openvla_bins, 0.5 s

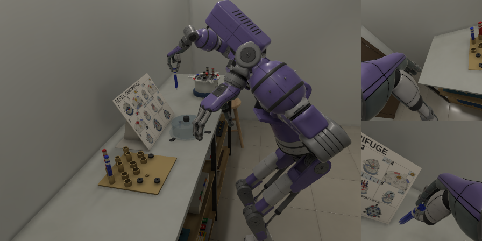R -34 -297 1573, 7 89 45, -90 -14 41, 10, tips 15 34 124, 24 60 125, 7 58 126, -11 43 56. L 98 23 805, 7 89 45, 91 -25 33, 96, tips 15 12 123, 21 -106 124, 4 -106 125, -13 -107 122. Base. Camera 731, -7 -89 -45

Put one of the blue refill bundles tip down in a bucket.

165 90 202 130 155 142 0 128 128 128 128 128 128 128 128 128 128 128 128 128 128 128 128 128 128 255 128 128 128 128 128 128 128 128 128 128 128 128 128 128 128
